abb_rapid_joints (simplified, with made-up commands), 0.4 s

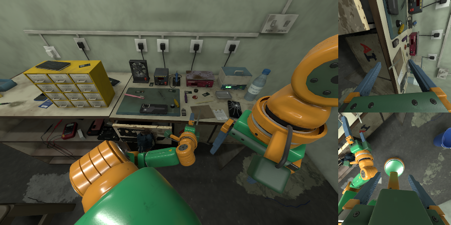R joints 125 5 -86 88 -55 97 -93, 278 19 219, 0 0 -100, 0 -100 0, 80. L joints 5 23 -35 125 -37 -88 -26, 428 225 41, 79 44 -43, 36 23 90, 80. Torso joints 764. Camera 108 57 493, 48 48 -73, 71 -70 0
T_ROB_R: MoveAbsJ [125.3,4.8,-85.9,88.3,-54.7,97.1,-92.9], v10, fine, tool0;
T_ROB_R: g_MoveTo 80.0;
T_ROB_L: MoveAbsJ [5.1,23.4,-35.4,124.9,-37.3,-87.7,-25.8], v10, fine, tool0;
T_ROB_L: g_MoveTo 79.6;
Set_torso [764.1];

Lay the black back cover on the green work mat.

T_ROB_R: MoveAbsJ [125.4,4.8,-85.9,88.3,-54.7,97.2,-92.9], v10, fine, tool0;
T_ROB_L: MoveAbsJ [16.5,30.4,-5.2,124.0,6.7,-108.1,-45.2], v400, fine, tool0;
T_ROB_L: g_MoveTo 79.7;
